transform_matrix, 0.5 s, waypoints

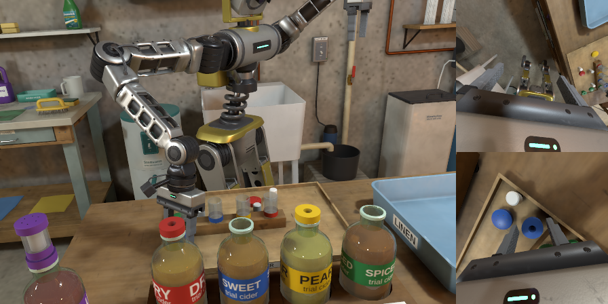R 206 -571 35, -1 -20 -98, -100 2 0, 57. L 383 128 427, 0 0 -100, 0 -100 0, 110. Base. Camera 717 -1050 529, -55 74 -38, 82 57 -5
right matrix: -0.021 -1.000 -0.006 0.206 -0.980 0.022 -0.198 -0.571 0.198 0.002 -0.980 0.035; gripper: 0.057
left matrix: 1.000 0.000 0.000 0.383 0.000 -1.000 0.000 0.128 0.000 0.000 -1.000 0.427; gripper: 0.110
base: 0.000 0.000 0.000

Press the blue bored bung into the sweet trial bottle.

right matrix: -0.022 -1.000 0.002 0.206 -0.980 0.022 -0.197 -0.571 0.196 -0.006 -0.980 0.041; gripper: 0.024
